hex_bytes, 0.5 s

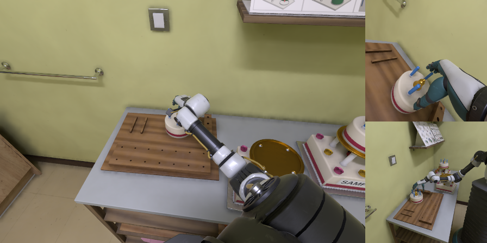R -18 566 646, -11 96 27, -36 -29 89, 96, tips 15 -12 123, 21 105 124, 4 106 125, -12 107 122, -28 104 102. Base. Head -41 44. Camera 717, 0 70 72, 100 0 0

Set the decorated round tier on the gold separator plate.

805733A87800800800000800800800800800800800800800800800800800800800800800800800800
